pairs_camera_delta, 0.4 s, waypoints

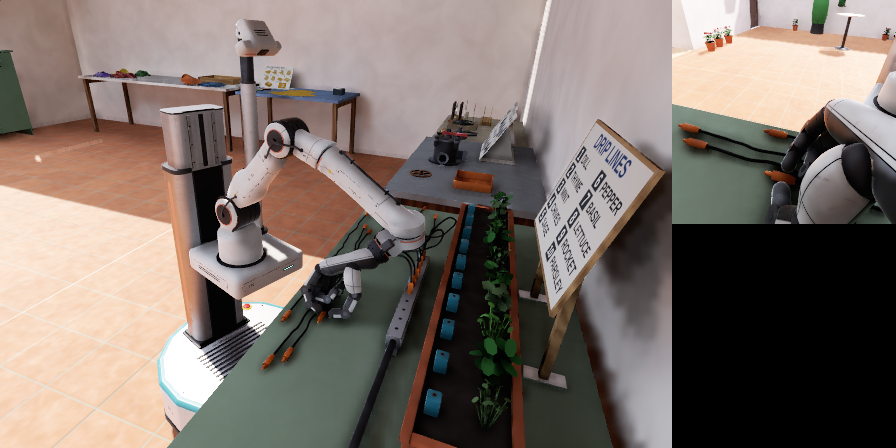R -28 224 963, -27 96 -6, -92 -24 30, 5, tips 24 47 155, 25 86 157, 9 62 106, -14 57 94, -31 56 85. Base. Camera 1420, 3 -90 -43

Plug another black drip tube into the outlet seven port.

position x=+4 y=+7 z=+1 rotation rx=+0.7 ry=-0.4 rz=-0.4 grip=-1 thumb thumb_x=+0 thumb_y=+1 thumb_z=-1 index index_x=+0 index_y=+0 index_z=+0 middle middle_x=+0 middle_y=+0 middle_z=+0 ring ring_x=+0 ring_y=+0 ring_z=+0 little little_x=+0 little_y=+0 little_z=+0 | base forward=+0 left=+0 turn_left=+0.0
